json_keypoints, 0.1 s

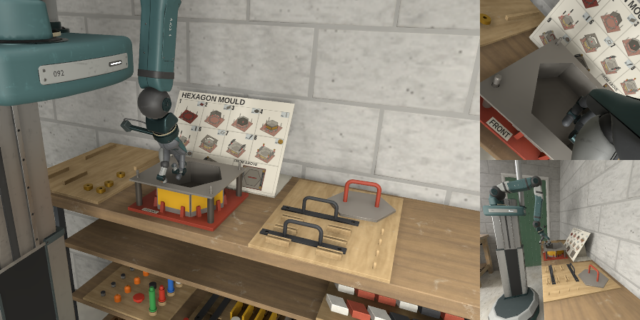R 100 375 110, 2 -21 -98, 6 98 -21, 35, tips 15 13 111, 15 81 112, 6 44 74. Base. Camera 621 -507 553, -33 88 -35, 93 36 3
{"arm": {"points": [97.0, 400.2, 226.8, 98.1, 348.4, 115.2, 101.7, 401.8, 103.8], "thumb": [14.8, 12.5, 110.6], "index": [15.3, 80.9, 112.0], "middle": [6.4, 43.5, 74.2]}, "base": [0.0, 0.0, 0.000]}

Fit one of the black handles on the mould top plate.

{"arm": {"points": [98.1, 400.1, 262.3, 99.0, 348.2, 150.8, 102.4, 401.3, 139.4], "thumb": [14.7, 12.0, 111.0], "index": [15.4, 81.1, 112.0], "middle": [6.5, 43.8, 74.3]}, "base": [-0.1, 0.0, 0.000]}
